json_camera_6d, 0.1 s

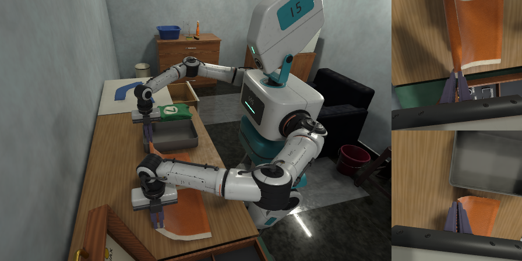R -234 45 1093, -2 81 58, 97 -12 20, 3. L -125 311 724, -3 82 58, 97 -11 21, 8. Base. Camera 1592, 2 -81 -58
{"right": {"position": [-0.234, 0.045, 1.093], "rotation": [-0.235, -0.570, 0.787, 0.972, -0.123, 0.200], "gripper": 0.003}, "left": {"position": [-0.125, 0.311, 0.724], "rotation": [-0.234, -0.565, 0.791, 0.972, -0.114, 0.206], "gripper": 0.008}, "base": [0.000, 0.000, 0.000]}

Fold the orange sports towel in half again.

{"right": {"position": [-0.219, 0.042, 1.095], "rotation": [-0.235, -0.571, 0.787, 0.972, -0.123, 0.201], "gripper": 0.001}, "left": {"position": [-0.112, 0.308, 0.725], "rotation": [-0.234, -0.565, 0.791, 0.972, -0.114, 0.206], "gripper": 0.005}, "base": [0.000, 0.000, 0.000]}
